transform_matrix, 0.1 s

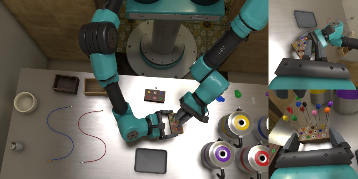R 691 -21 33, -18 92 -34, 98 19 0, 90. L 684 0 141, 57 -60 -56, -47 -80 38, 14. Camera 877 -163 1230, -27 -2 -96, -4 100 -1
right matrix: -0.070 0.981 -0.182 0.691 0.333 0.195 0.922 -0.021 0.940 0.004 -0.341 0.033; gripper: 0.090
left matrix: 0.672 -0.469 0.573 0.684 -0.046 -0.799 -0.600 0.000 0.739 0.377 -0.558 0.141; gripper: 0.014

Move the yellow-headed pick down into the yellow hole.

right matrix: -0.070 0.981 -0.182 0.691 0.334 0.195 0.922 -0.021 0.940 0.004 -0.341 0.033; gripper: 0.082
left matrix: 0.673 -0.469 0.572 0.669 -0.047 -0.799 -0.599 -0.007 0.738 0.376 -0.560 0.138
